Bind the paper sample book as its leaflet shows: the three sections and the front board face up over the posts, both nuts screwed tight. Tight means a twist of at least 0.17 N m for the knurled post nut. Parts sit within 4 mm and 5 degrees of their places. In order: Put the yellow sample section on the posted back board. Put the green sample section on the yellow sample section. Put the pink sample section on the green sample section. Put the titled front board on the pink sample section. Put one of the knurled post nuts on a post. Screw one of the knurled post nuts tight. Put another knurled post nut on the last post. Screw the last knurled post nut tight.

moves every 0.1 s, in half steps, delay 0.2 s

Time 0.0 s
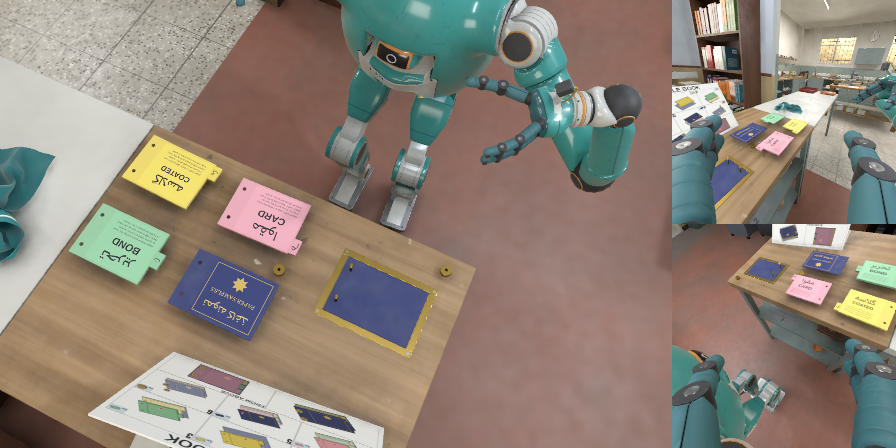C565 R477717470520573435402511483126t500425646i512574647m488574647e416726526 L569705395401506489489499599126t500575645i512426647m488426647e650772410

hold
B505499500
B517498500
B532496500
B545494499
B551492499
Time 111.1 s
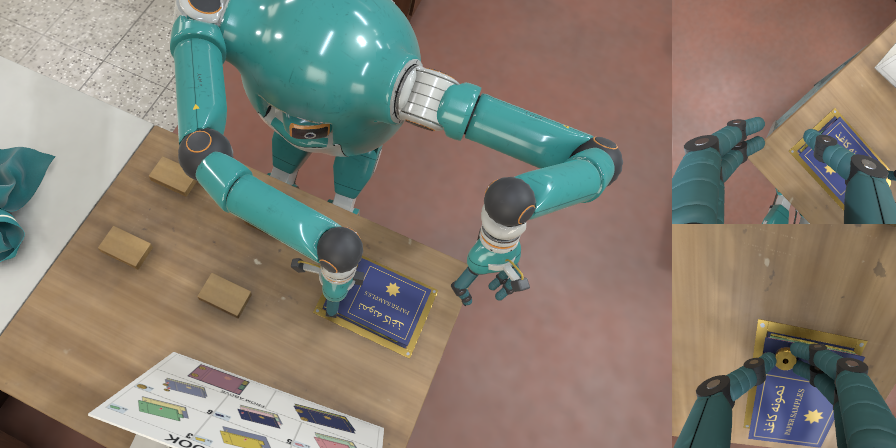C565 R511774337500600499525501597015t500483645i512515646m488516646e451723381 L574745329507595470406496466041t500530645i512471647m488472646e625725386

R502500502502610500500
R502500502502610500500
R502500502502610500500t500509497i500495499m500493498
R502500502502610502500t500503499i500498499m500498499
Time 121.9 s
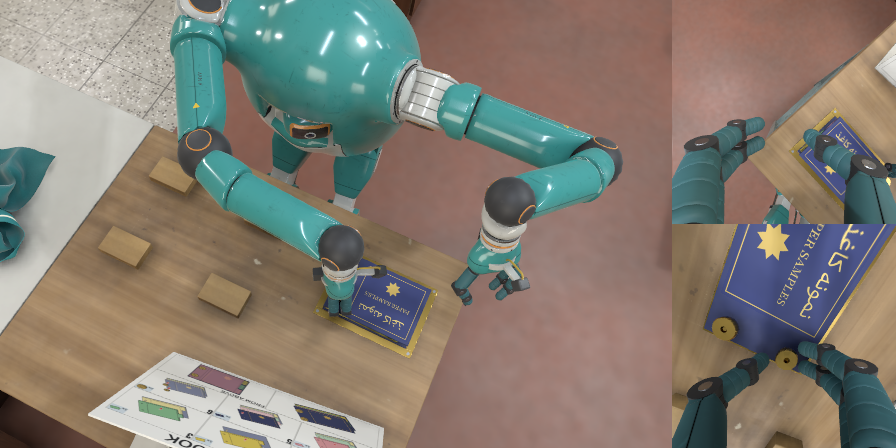C565 R512774337500600500522500403031t500475645i512523646m488523647e451723381 L574745329507595470406496466041t500530645i512471647m488472646e625725385

R500500500500436500500t500505500i500496500m500495500
R500500500500478500500t500505500i500496500m500495500
Ri500496500m500499500
Rt500502499i500499500m500497499
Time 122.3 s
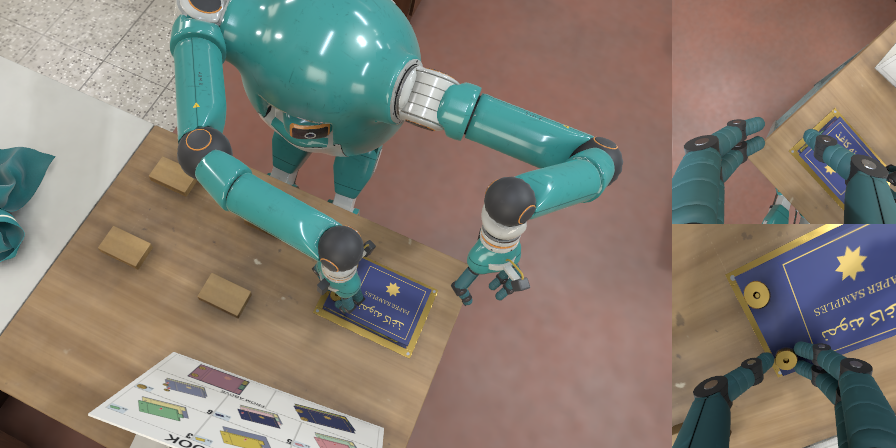C565 R512774337500600500574501432020t500481645i512518646m488518647e451722381 L574745329507595470406496466041t500530645i512471647m488472646e625725385

R500500500500508500500t500506498i500497499m500494498
R500502500500546500500t500508497i500495498m500492497
R502502502502586500500
R502500502502602500500t500509497i500494498m500491497e502508498
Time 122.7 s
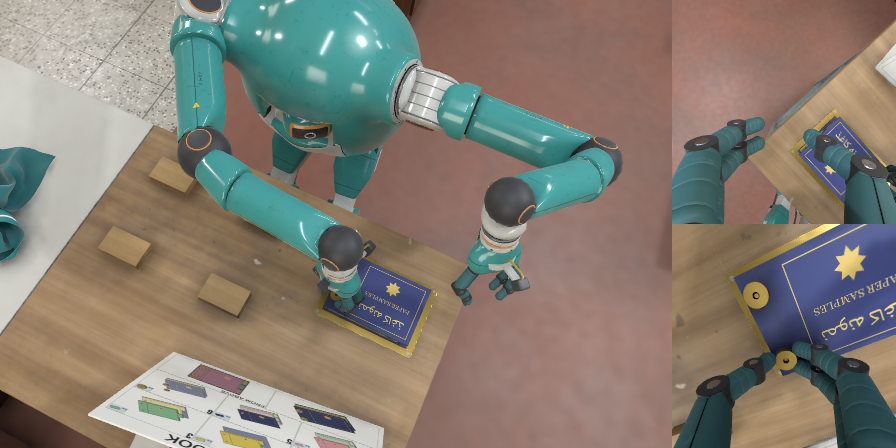C565 R512774337500600500569500427017t500483645i512517646m488518647e451722381 L574745329507595470406496466041t500530645i512471647m488472646e625725385

R502500500502606502500t500508497
R500500500502608502500
R500500500502606500500t500509496i500493498m500490497
R500500500502606500500t500510496i500492498m500489497
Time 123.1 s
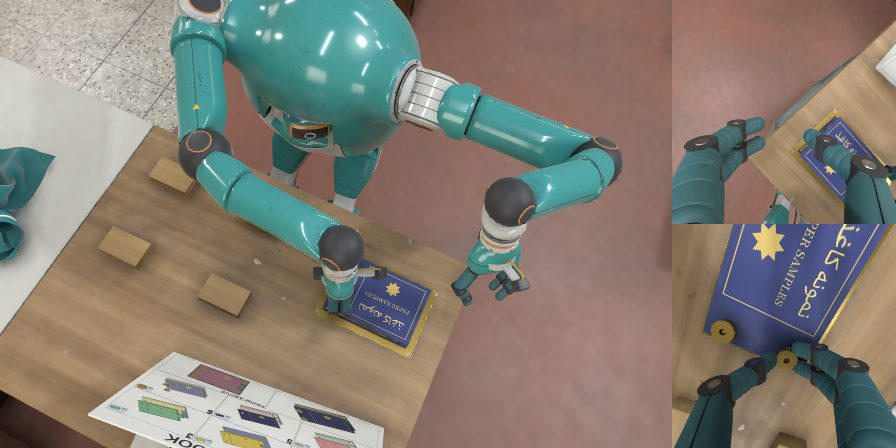C565 R512774337500600500498500400016t500484645i512516646m488517647e451723381 L574745329507595470406496466041t500530645i512471647m488472646e625725385

R500500500504608500500t500512495i500491497m500488496
R500500500504608502500
R500500502502606502500
R498500502502606502500
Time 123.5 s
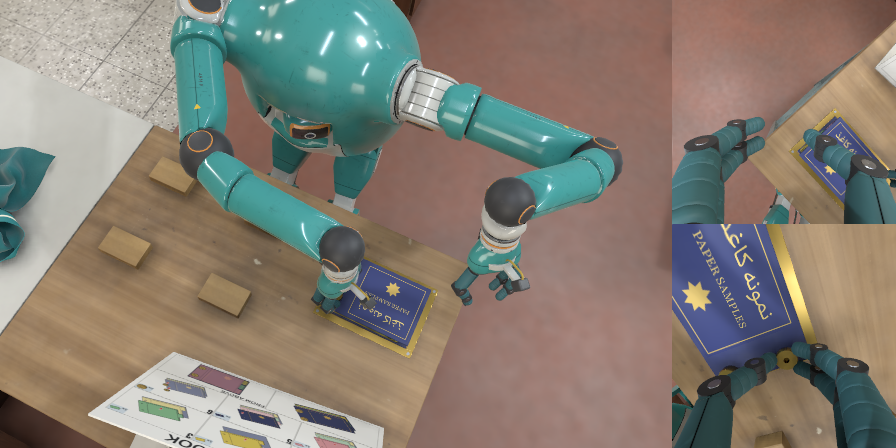C565 R512774337500600500426500433015t500484645i512516646m488517647e452723381 L574745329507595470406496466041t500530645i512471647m488472646e625725385

R498500502502606500500
R500500502502606500500e498508500
R500500502502606500500
R500500504504608500500
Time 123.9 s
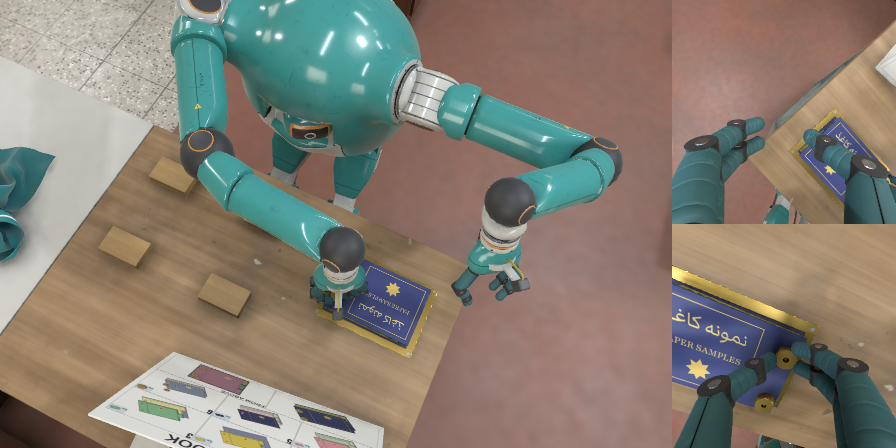C565 R512774337500600500400500507015t500484645i512516646m488516647e452723381 L574745329507595470406496466041t500530645i512471647m488472646e625725385

R500500504504608500500
R500500504504606502500
R500500504502606502500
R500500504502606500500
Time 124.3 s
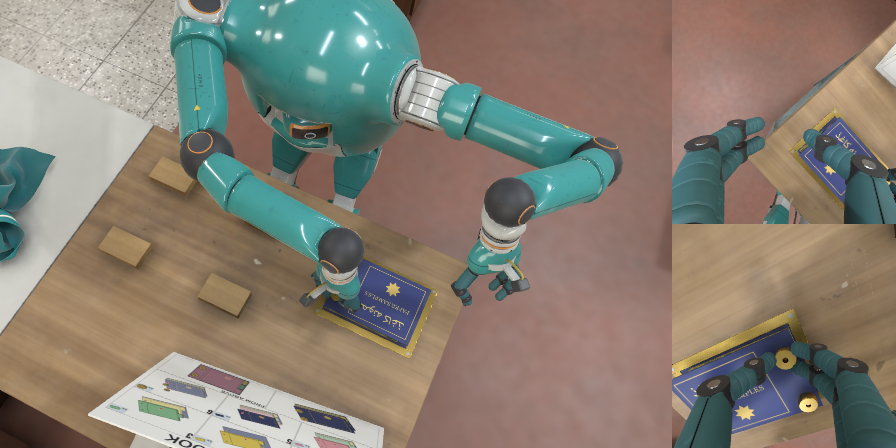C565 R512774336500600500437500578015t500483645i512515646m488516646e452724381 L574745329507595470406496466041t500530645i512471647m488472646e624725385

R500500504502606500500
R502500504504606500500
R502500504504606500500e504508498
R502500504504606500500
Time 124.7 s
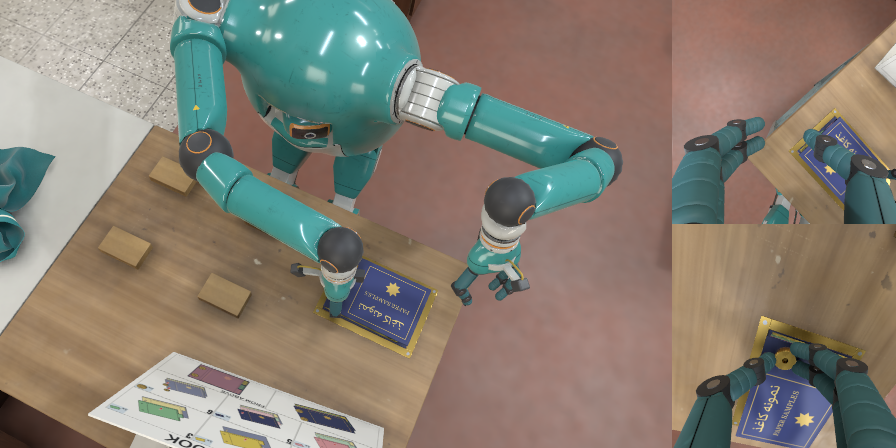C565 R512774337500600499513501599015t500483645i512515646m488516646e452724381 L574745329507595470406496466041t500530645i512471647m488472646e625725386

R502500504502606500500t500510496i500495498m500493497
R502500504502608502500t500503499i500498499m500498499
R502500502502600500500t500499500i500501500m500501500
R502500502502562500500t500498500i500502500m500502500
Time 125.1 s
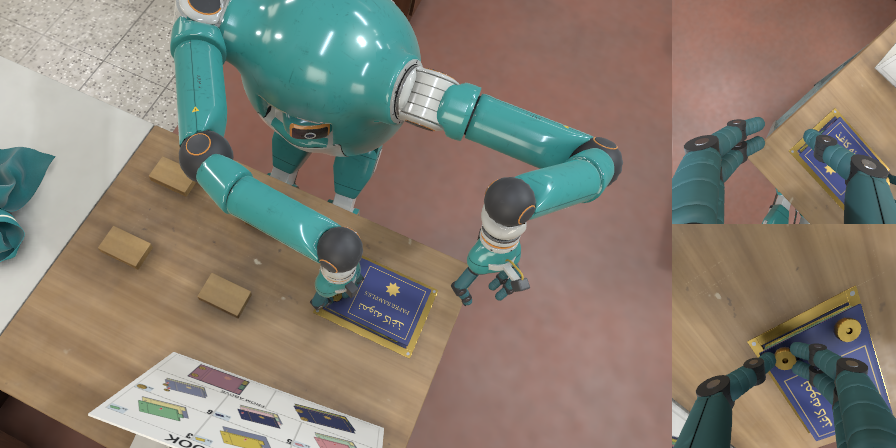C565 R511774337500600500581500559016t500483645i512515646m488516646e451725381 L574745329507595470406496466041t500530645i512471647m488472646e625725385

Rt500497500i500504500m500503500
Rt500496500i500505500m500504500
R500500500t500495500i500506501m500505500
hold
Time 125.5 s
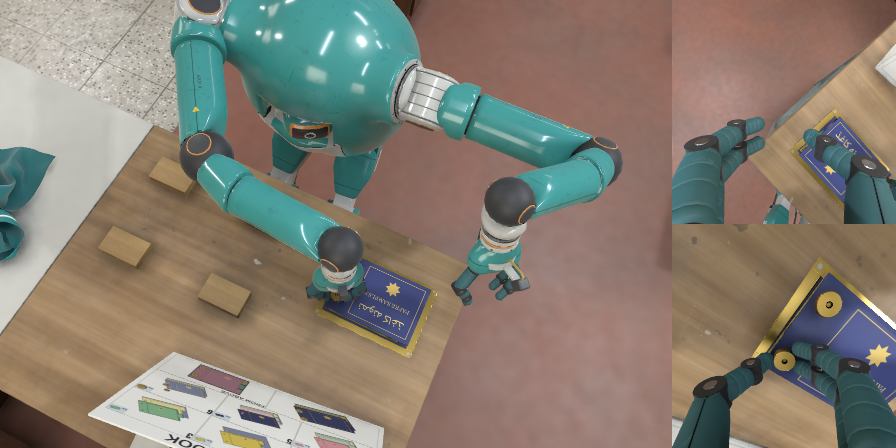C565 R512774337500600500597500525022t500479646i512517646m488519647e452725381 L574745329507595470406496466041t500530645i512471647m488472646e625725385

R498500500500492500500t500498500
R500500498498456500500i500502500
R500500498498416498500m500501500
R500498500498398498500
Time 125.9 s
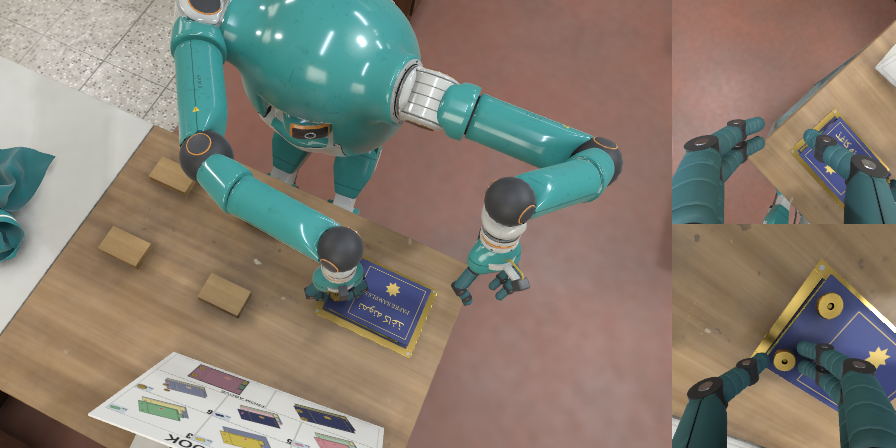C565 R511774337500600500595500532030t500475646i512522647m488523647e451725381 L574745329507595470406496466041t500530645i512471647m488472646e625725385

R500498498498394500500
R500498498498394500500
R502500500498394500500
R502500500498394498500
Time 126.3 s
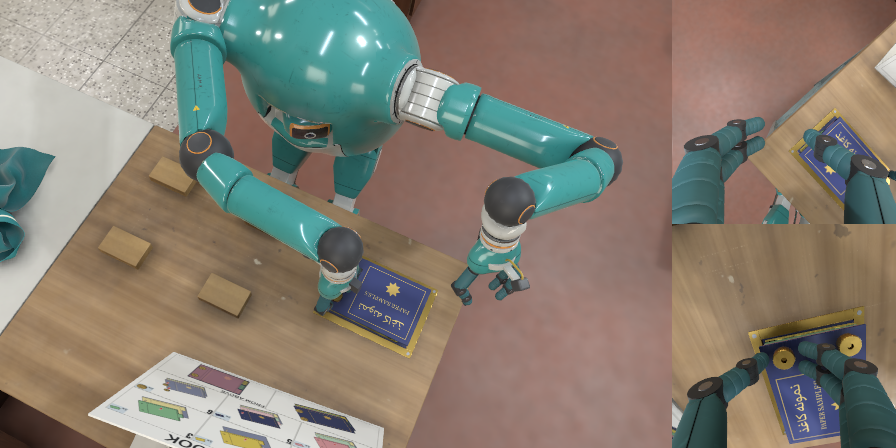C565 R512774337500600500546500589031t500475646i512523646m488523647e452724381 L574745329507595470406496466041t500530645i512471647m488472646e625725385

R502500500498394498500
R500498500498394498500
R500498502498392498500
R500500500496394500500
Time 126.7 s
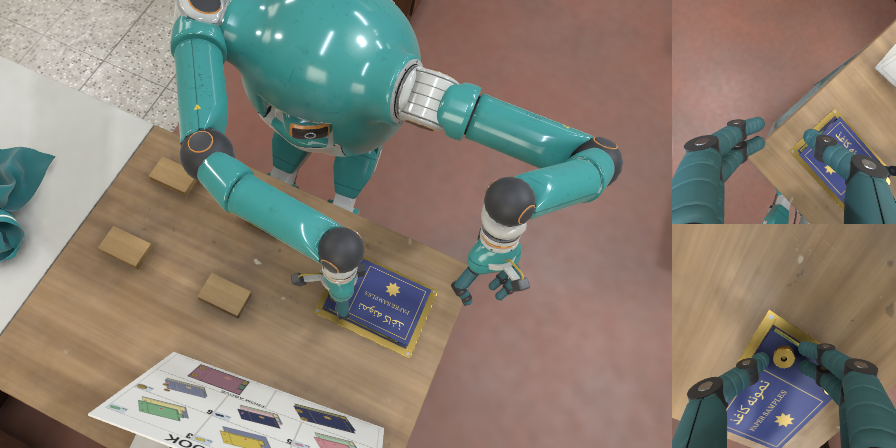C565 R512774337500600500467500595031t500475646i512523646m488524647e452724381 L574745329507595470406496466041t500530645i512471647m488472646e625725385

R502502500496394500500
R502500500498394498500
R500500502498394498500
R498500502498394500500
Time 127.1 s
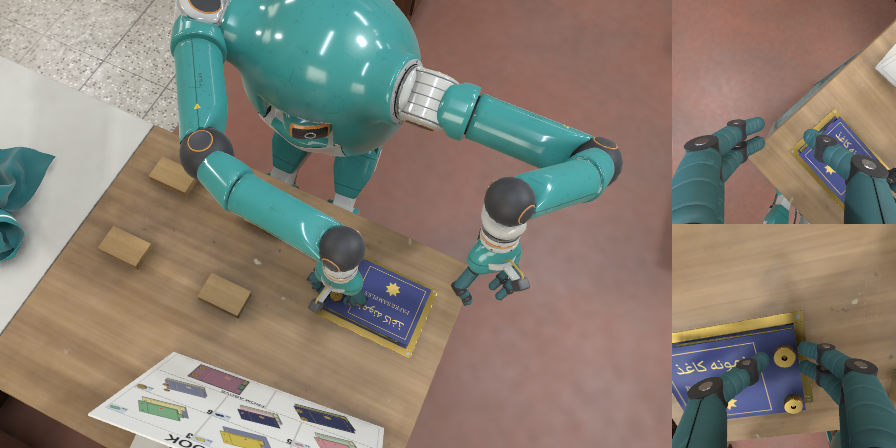C565 R512774337500600500409500541031t500475646i512523646m488524647e452723381 L574745329507595470406496466041t500530645i512471647m488472646e625725385

R500500502498394500500
R500500500498394498500
R500500500498394498500
R498500502498394498500
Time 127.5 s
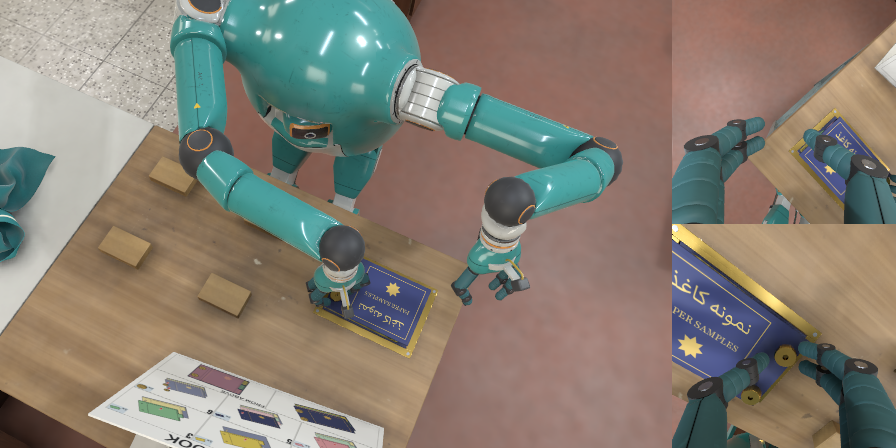C565 R512774337500600500407500462031t500475646i512523646m488524647e452723381 L574745329507595470406496466041t500530645i512471647m488472646e625725385

R500500502498394500500
R500502500498394500500
R500502500498394498500
R498500500498394498500
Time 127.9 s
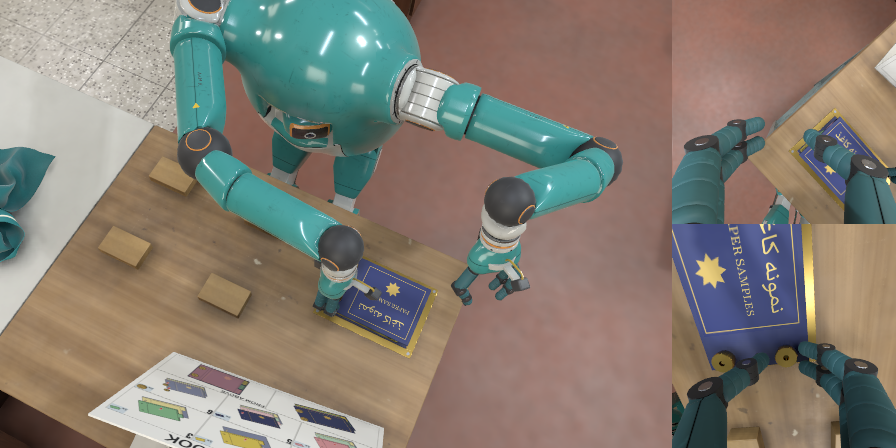C565 R512774338500600500463500407031t500475646i512523646m488524647e451723381 L574745329507595470406496466041t500530645i512471647m488472646e625725385

R498500500498394500500t500504500i500496500m500496500
R498500500498394500500t500505500i500495500m500495500
R500502500498400498500t500505500m500495500
R500500500498438498500t500505500i500495500m500495500
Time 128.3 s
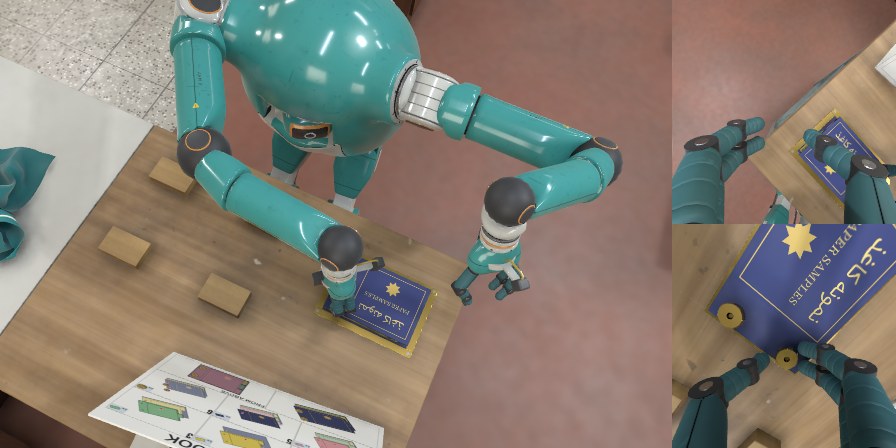C565 R511774338500600500542500409028t500477646i512522646m488522647e451722381 L574745329507595470406496466041t500530645i512471647m488472646e625725385

R500500500t500505500i500495500m500495500
Rt500502499i500499499m500498499
Rt500505498i500497499m500496498
R500500500500506500500t500509496i500494497m500493497
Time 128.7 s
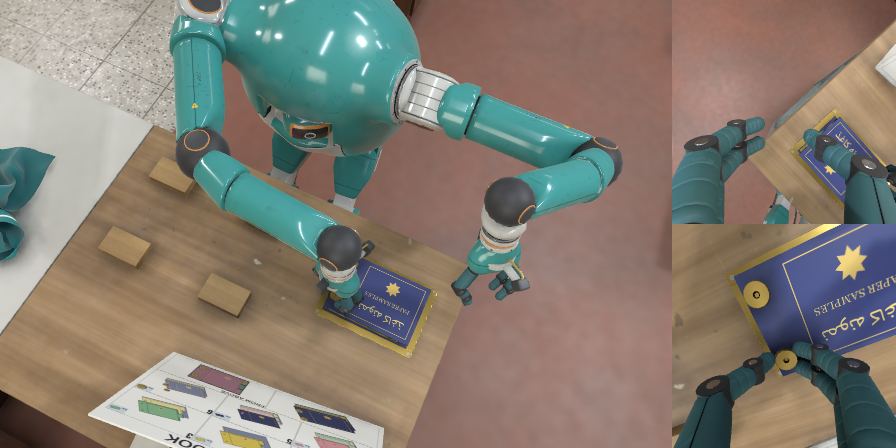C565 R511774337500600500572500431018t500482646i512517647m488518647e450723381 L574745329507595470406496466041t500530645i512471647m488472646e625725385

R500500500502542502500t500512495i500491497m500490496
R500500500502582502500t500515493i500489496m500487495e504506500
R500500500502598500500t500516493i500488496m500486495
R500498500502602500500t500518492i500486495m500485494
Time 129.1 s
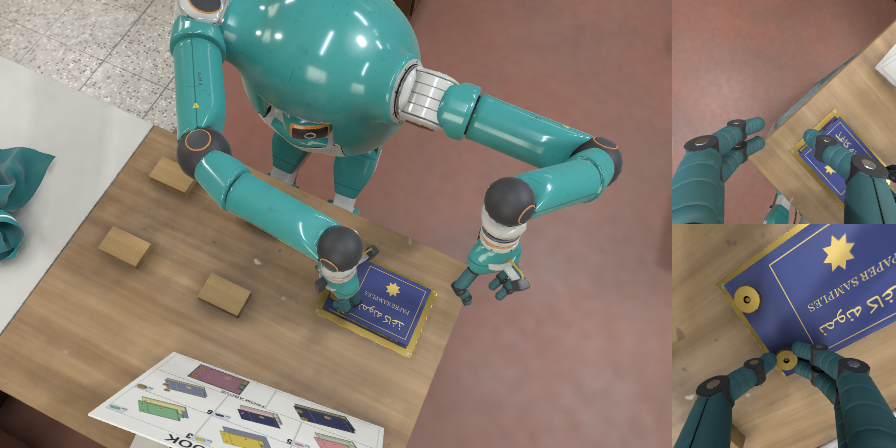C565 R512774337500600500555500417016t500484645i512516646m488517646e451723381 L574745329507595470406496466041t500530645i512471647m488472646e625725385

R500498500502602502500t500518492m500484494
R500500500502602502500t500519491
R500500500502602500500
R500498500502602500500t500518492
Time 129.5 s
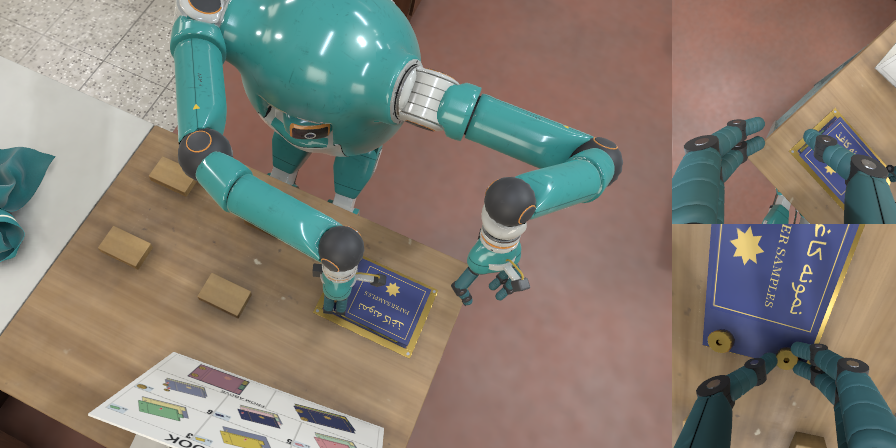C565 R512774337500600500482500402015t500484644i512516646m488517646e451723381 L574745329507595470406496466041t500530645i512471647m488472646e625725385

R500498500502602500500
R500500500502602502500
R498500500504602502500
R498498500504602500500t500517492i500487495m500486495e502508500
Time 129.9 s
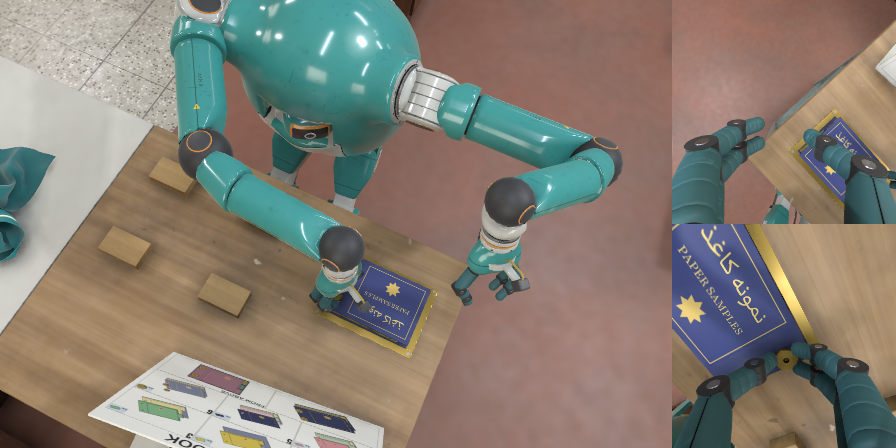C565 R512774337500600500418500443015t500484644i512515646m488516646e451723381 L574745329507595470406496466041t500530645i512471647m488472646e625725385

R498498500502602500500
R498500500502602502500t500521490i500485494m500484494
R498500500502602502500t500525487i500482492m500481492
R498500502502604500500
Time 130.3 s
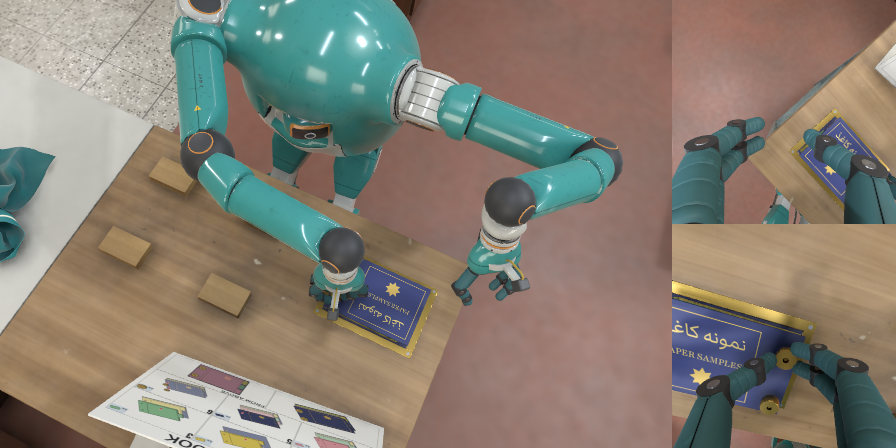C565 R512774337500600500401500517015t500484645i512515645m488516646e452724381 L574745329507595470406496466041t500530645i512471647m488472646e625725385

R498500502502602500500m500480492
R498498502504602500500m500481492
R500498502504602500500
R500500502502602502500
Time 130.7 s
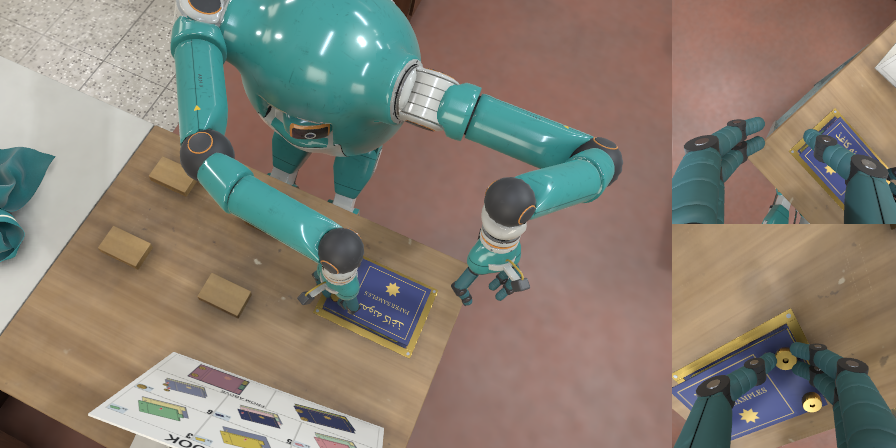C565 R512774336500600500442500581014t500484645i512515645m488515646e452724381 L574745329507595470406496466041t500530645i512471647m488472646e625725385

R500500502502602502500
R500498502502598500500
R500498502502584500500e498508500
R500500502502568500500
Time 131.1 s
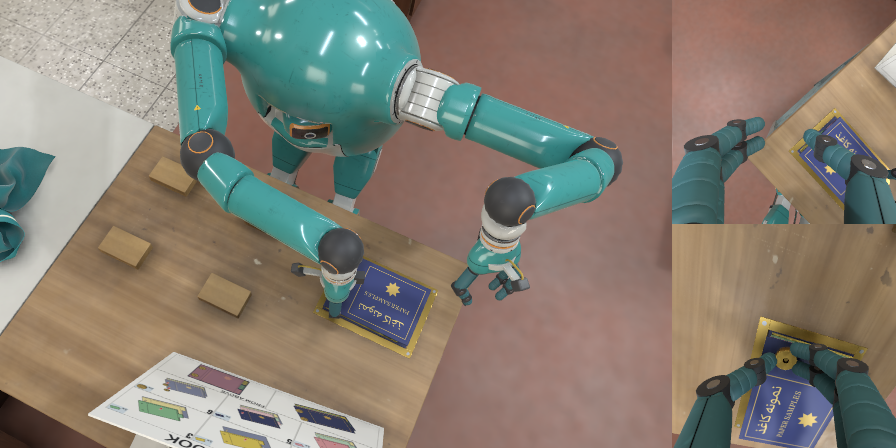C565 R512774336500600500515500599014t500484645i512515645m488516646e452724381 L574745329507595470406496466041t500530645i512471647m488472646e624725385

R500500502502560500500
R500498502502558500500
R500498502502558500500
R500500502502556500500
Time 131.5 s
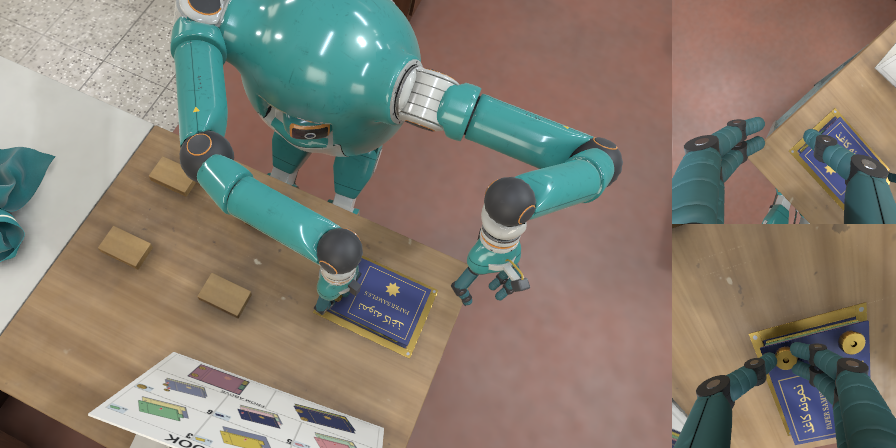C565 R511774336500600500562500578014t500484644i512515645m488516646e452725381 L574745329507595470406496466041t500530645i512471647m488472646e624725385

R502500502500544500500
R502498500500528500500t500523489i500487495m500481492
R502498498500522500500t500524488i500487495m500480492
R502498498500520500500t500525487m500478491
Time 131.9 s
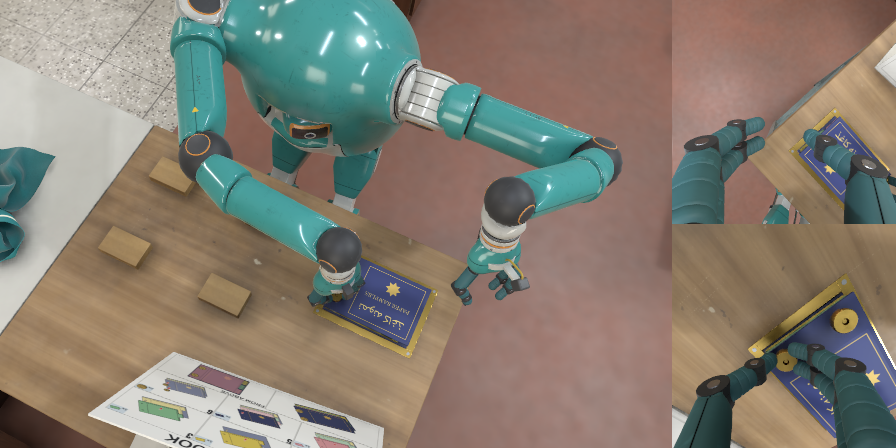C565 R511774337500600500586500551013t500484644i512512645m488517646e451725381 L574745330507595470406496466041t500530645i512471647m488472646e624725385

R502500498500520500500
R502500498500520500500
R502500498500520500500
R502500498500520500500
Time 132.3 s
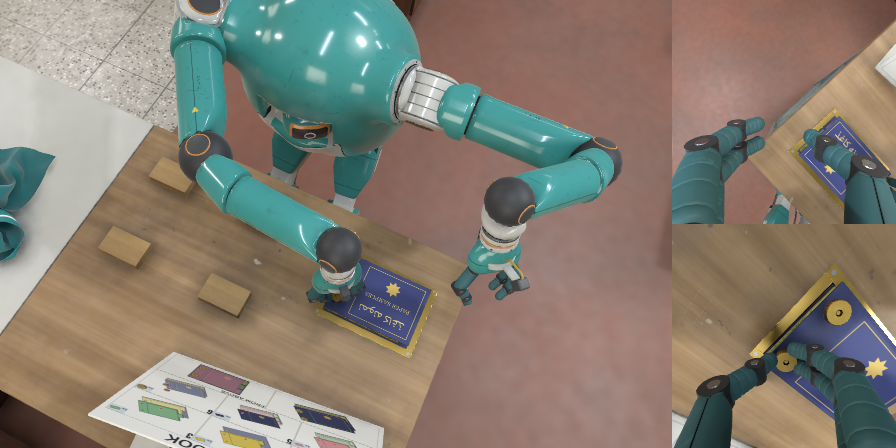C565 R511774337500600500593500537013t500485644i512512645m488517646e451725381 L574745330507595470406496466041t500530645i512471647m488472646e624725385

R502500498500520500500
R502498498500520500500
R502498498500520500500
R500500500500498500500
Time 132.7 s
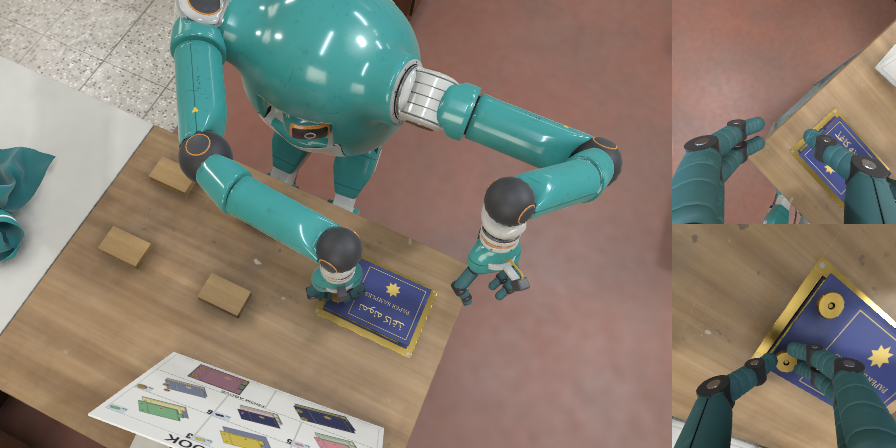C565 R511774337500600500597500523013t500485644i512511645m488517646e451725381 L574745330507595470406496466041t500530645i512471647m488472646e624725385

Rm500477490
hold
hold
hold
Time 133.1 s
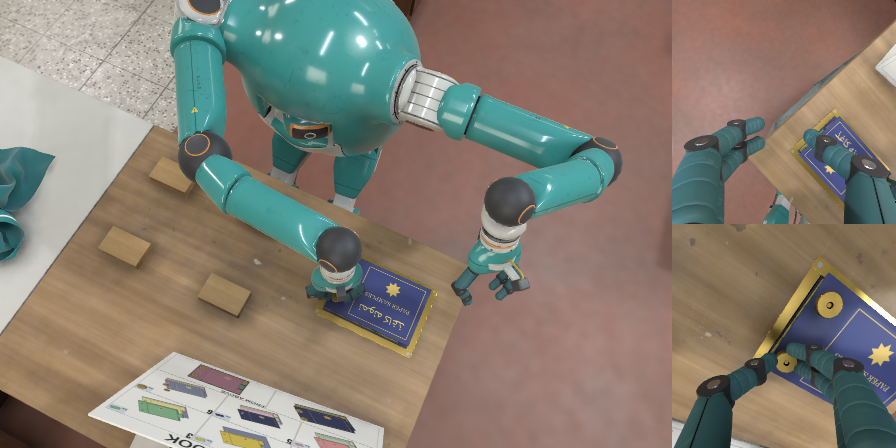C565 R511774337500600500597500523014t500484644i512512645m488518647e451725381 L574745329507595470406496466041t500530645i512471647m488472646e624725385

Rt500521489i500490495m500479491
Rt500509496i500496498m500491497
Rt500499500i500501500m500501500
Rt500498500i500502500m500502500
Rt500497500i500503500m500503500
Rt500497500i500504500m500503500
Rt500494501i500509501m500505500
Ri500511501m500503500
hold
Ri500504501
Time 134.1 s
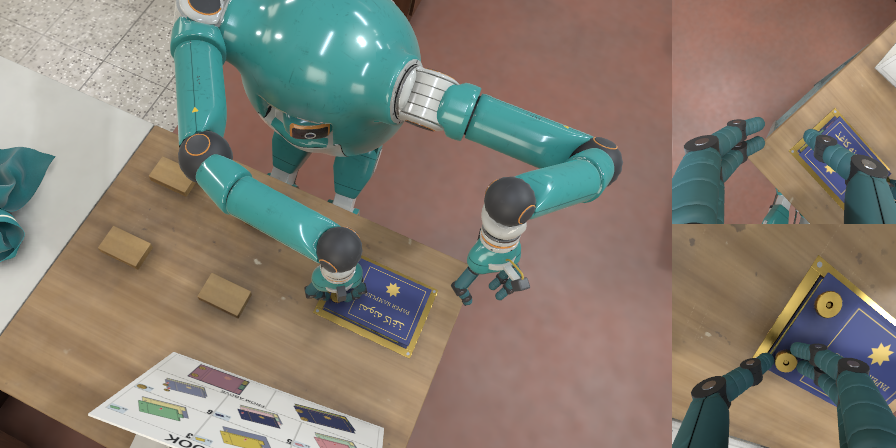C565 R511774337500600500597500523023t500479645i512516645m488522647e451725381 L574745329507595470406496466041t500530645i512471647m488472646e624725385

Rt500497500i500502501m500502500
R500492500500498500500t500489500i500510500m500510500
R500480500500494500500t500485500i500513500m500514500
R498464504498488500500t500488500
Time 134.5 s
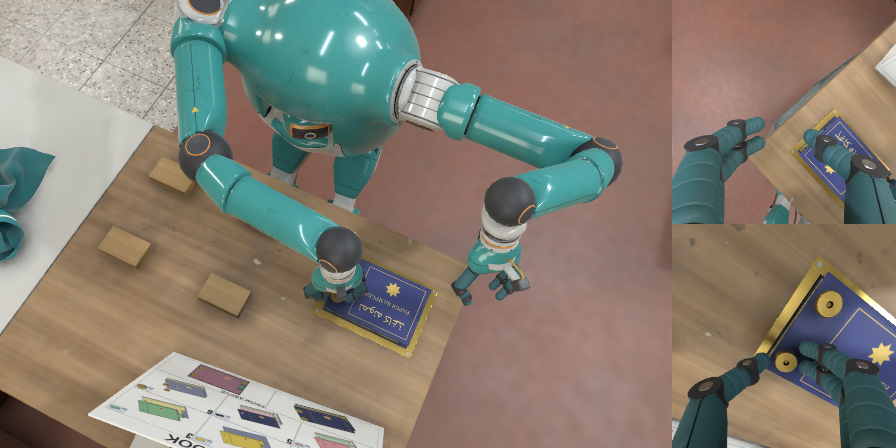C565 R511774337500600500597500523032t500476645i512525647m488524647e451725381 L574745329507595470406496466041t500530645i512471647m488472646e624725385

R493448507494482497500
R484440516488478497500i500503500
R475438526482476496500
R471436529479476494500
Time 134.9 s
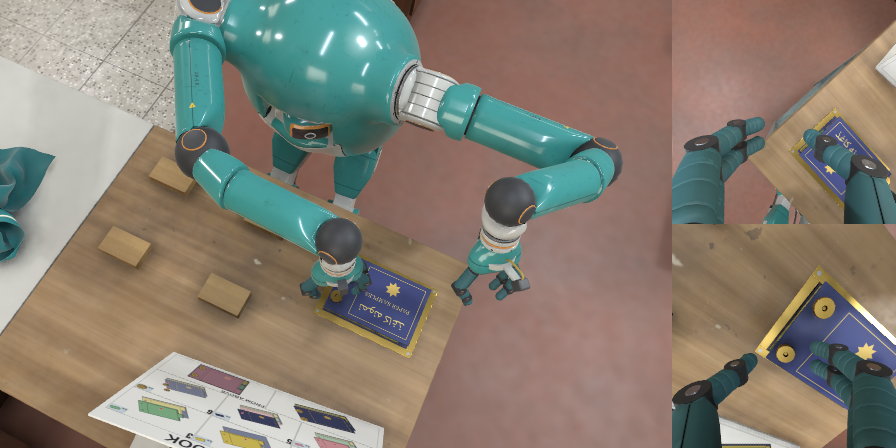C565 R511767338501600498595500531058t500462646i512537647m488537647e449721381 L574745329507595470406496466041t500530645i512471647m488472646e624725385

R469438529479476494500
R471440531479476494500
R473442529481476494500
R477452524484480496500
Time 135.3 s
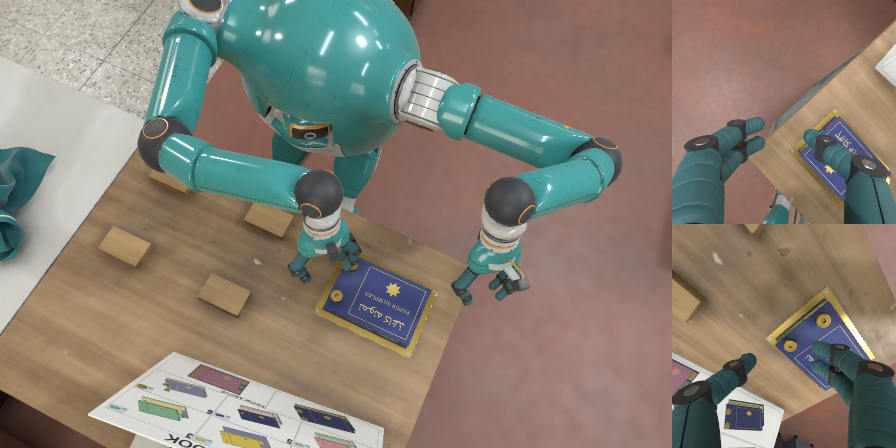C565 R505753343506598483588502548060t500461646i512538647m488538647e434716382 L574745329507595470406496466041t500530645i512471647m488472646e625725385

R484468516490486497500
R493484507
R498496502500498500500
hold
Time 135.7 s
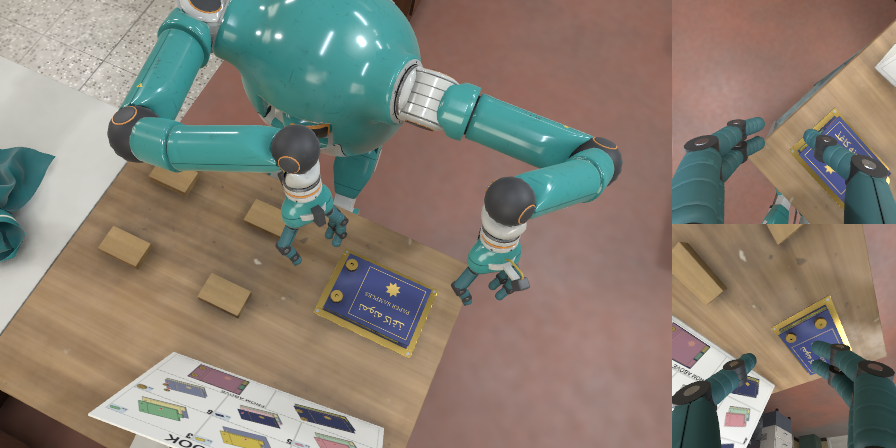C565 R500742349513595472580506560060t500461646i512538647m488538647e424712384 L574745330507595470406496466041t500530645i512471647m488472646e625725385

hold
hold
hold
hold
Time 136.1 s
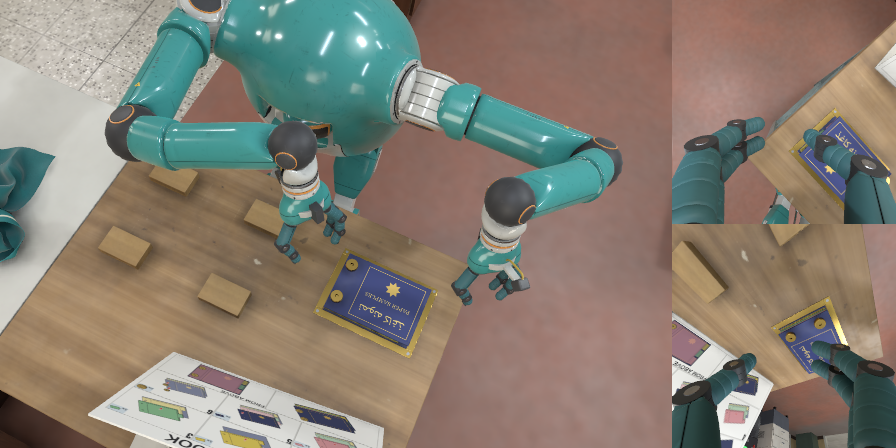C565 R500742349513595472579506561060t500461646i512538647m488538647e424712384 L574745329507595470406496466041t500530645i512471647m488472646e624725385

hold
hold
hold
hold
